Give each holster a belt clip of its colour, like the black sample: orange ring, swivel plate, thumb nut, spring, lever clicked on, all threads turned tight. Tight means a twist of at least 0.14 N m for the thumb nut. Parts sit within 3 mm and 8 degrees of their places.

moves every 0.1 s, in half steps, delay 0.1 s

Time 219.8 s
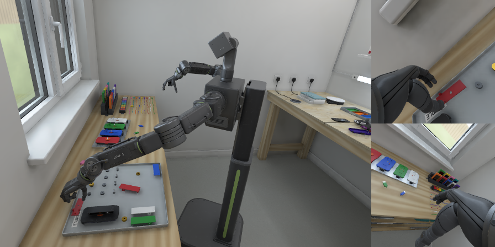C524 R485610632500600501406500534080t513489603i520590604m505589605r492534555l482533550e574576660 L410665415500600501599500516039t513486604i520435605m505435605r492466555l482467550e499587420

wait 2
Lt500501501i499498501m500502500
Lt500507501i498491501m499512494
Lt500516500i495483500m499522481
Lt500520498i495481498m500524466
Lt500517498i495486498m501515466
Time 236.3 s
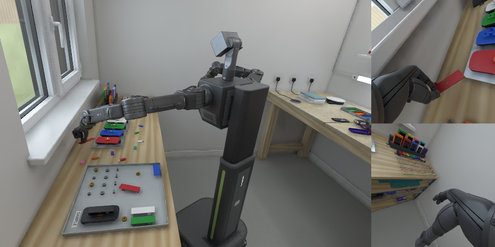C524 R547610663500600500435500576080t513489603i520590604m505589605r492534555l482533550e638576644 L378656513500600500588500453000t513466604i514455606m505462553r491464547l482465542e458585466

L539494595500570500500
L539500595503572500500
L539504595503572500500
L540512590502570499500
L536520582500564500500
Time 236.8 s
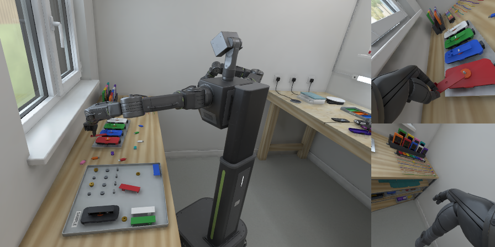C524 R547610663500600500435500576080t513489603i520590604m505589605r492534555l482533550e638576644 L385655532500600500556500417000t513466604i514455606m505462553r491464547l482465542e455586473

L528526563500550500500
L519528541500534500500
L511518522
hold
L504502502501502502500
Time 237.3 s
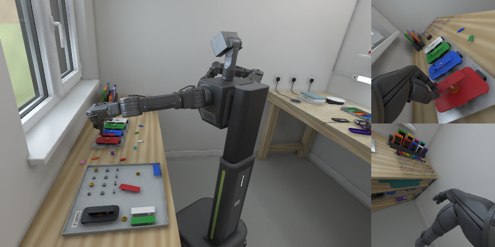C524 R547610663500600500435500576080t513489603i520590604m505589605r492534555l482533550e638576644 L390660544500600500525500403000t513466604i514455606m505462553r491464547l482465542e451590482

hold
hold
hold
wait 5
L502498499502500499500
L500502494507502496500
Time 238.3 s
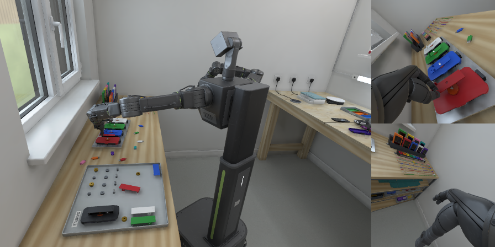C524 R547610663500600500435500576080t513489603i520590604m505589605r492534555l482533550e638576644 L391661544500600500524500403000t513466604i514455606m505462553r491464547l482465542e451590482

L501506489512502495500
L501508486515504493500
L500510487513502494500
L501510492510502497500
L502512496
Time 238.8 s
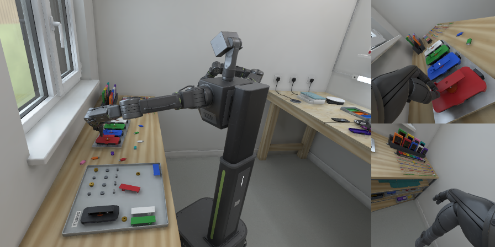C524 R547610663500600500435500576080t513489603i520590604m505589605r492534555l482533550e638576644 L390663543504600508523507403000t513466604i514455606m505462553r491464547l482465542e451592482

L503510497
L503508500
L503504500
L502502499
hold
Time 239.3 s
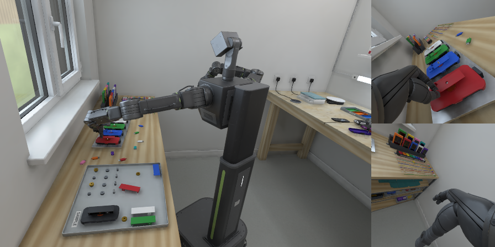C524 R547610663500600500435500576080t513489603i520590604m505589605r492534555l482533550e638576644 L390665542504599510523508403000t513466604i514455606m505462553r491464547l482465542e451594483

L500500500
hold
L501500502
L503500500
L504500499
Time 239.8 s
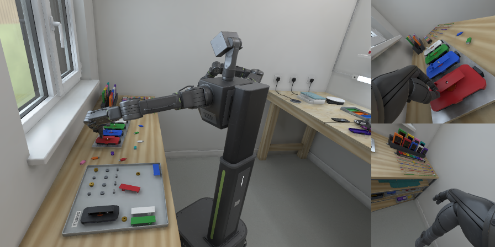C524 R547610663500600500435500576080t513489603i520590604m505589605r492534555l482533550e638576644 L390665543504599510523508403000t513466604i514455606m505462553r491464547l482465542e451594483

L504500499
L503502497
hold
L503504500
L503506500
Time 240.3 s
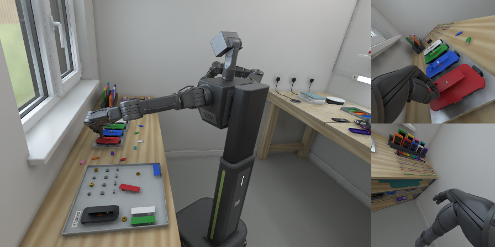C524 R547610663500600500435500576080t513489603i520590604m505589605r492534555l482533550e638576644 L390666542504599510523508403000t513466604i514455606m505462553r491464547l482465542e451594483

L503508500t501492497i501510496
Lt501496499i501504499
Lt501500500i500499500
Lt500501500i500499500
Lt500501500i500498500
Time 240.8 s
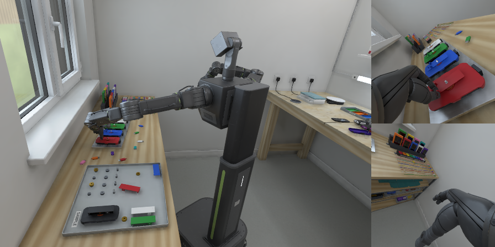C524 R547610663500600500435500576080t513489603i520590604m505589605r492534555l482533550e638576644 L390667543504599510523508403000t513467605i514454606m505462553r491464547l482465542e451595484

Lt500502500i500498500
Lt500504500i499495500m500500501
Lt500505500i499495500m500500502r500502502l500501501
Lm500501506r500501505l500502504
Lm500501503r500501504l500501503
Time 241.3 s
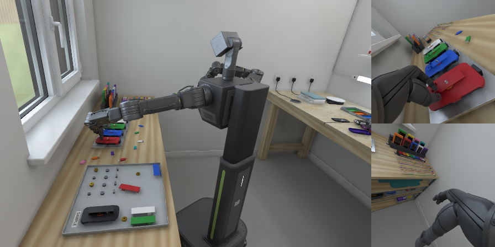C524 R547610663500600500435500576080t513489603i520590604m505589605r492534555l482533550e638576644 L390667543504599510523508403004t513472605i513449606m505462554r491466548l482466543e451595484

Lm500501505l501501505
Lm500500504r500500502
Lm500500504l501500503
Lr500500502
Lm500500502r500500502l500500501
Lm500500501l500500501
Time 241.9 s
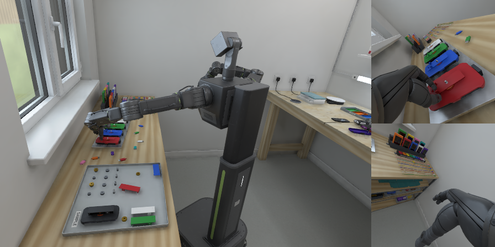C524 R547610663500600500435500576080t513489603i520590604m505589605r492534555l482533550e638576644 L390667543504599510523508403005t513473605i513448606m505463562r491466553l482467549e451595484

Lr500500502
L503494500496500501500
L504484502485500505500e496476501
L504470502480500507500
L503458500482500507500
L503450500
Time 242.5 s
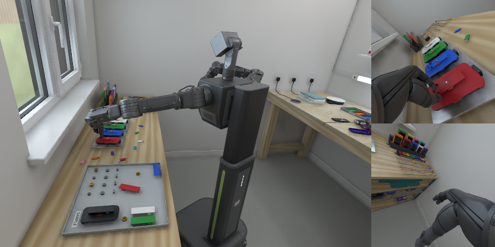C524 R547610663500600500435500576080t513489603i520590604m505589605r492534555l482533550e638576644 L390664543502600502523502403005t513473605i513448606m505463562r491466555l482467550e451592483

L502448499
L502454499
L502470499
hold
hold
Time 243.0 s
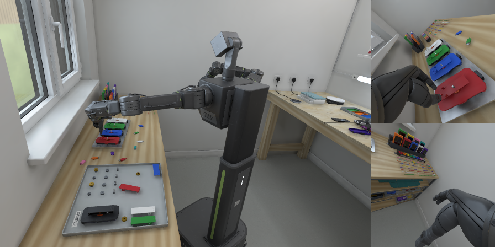C524 R547610663500600500435500576080t513489603i520590604m505589605r492534555l482533550e638576644 L390656542500600499523499403005t513473605i513448606m505463562r491466555l482467550e451588481

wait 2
Lt500503501i500496501
Lt499513502i499485502
Lt499525501i499473500
L503498500t500531498i500470497
Lt501525497i501479496
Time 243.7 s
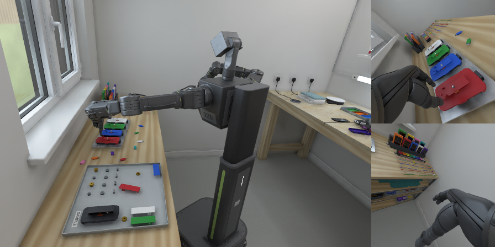C524 R547610663500600500435500576080t513489603i520590604m505589605r492534555l482533550e638576644 L390656542500600499523499403025t512486607i512432608m505463562r491466555l482467550e451588481

hold
hold
hold
hold
B500500501
B498499508
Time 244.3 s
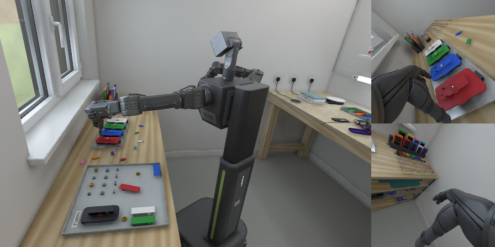C524 R547610663500600500435500576080t513489603i520590604m505589605r492534555l482533550e638576644 L390656543500600499523499403061t513510603i513411604m505463562r491466555l482467550e451588481

B494498520
B489497535
B484495549
B481494561
B479492569
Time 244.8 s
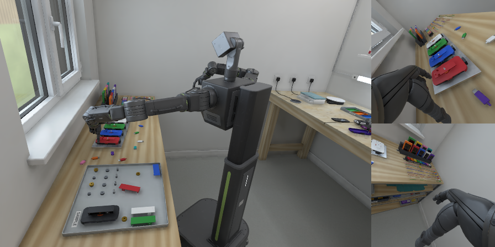C524 R537610656500600500427500568080t513489603i520590604m505589605r492534555l482533550e631576647 L394656519501600499534499406061t513511603i513411604m505463562r491466556l482467550e460588467

B478492574
B477492576
B477492574
B479492569
B481493561
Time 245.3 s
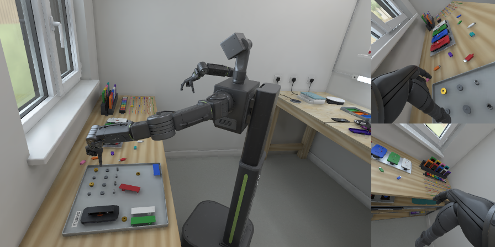C524 R515610636500600501411500546080t513489603i520590604m505589605r492534555l482533550e609576652 L414656466501600500557499418061t513511603i513411604m505463562r491466556l482467550e490588434

B485495551
B488497538
B493498523
hold
hold
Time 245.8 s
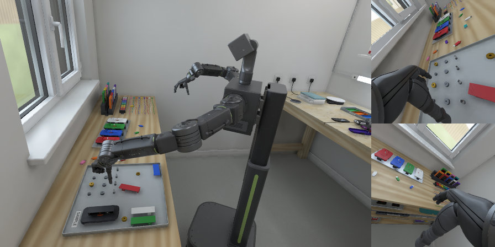C524 R506610623500600501406500533080t513489603i520590604m505589605r492534555l482533550e594576652 L431656440501600500568500427061t513511603i513411604m505463562r491466556l482467550e514588418

hold
hold
hold
hold
L518494521t500493501i500506501
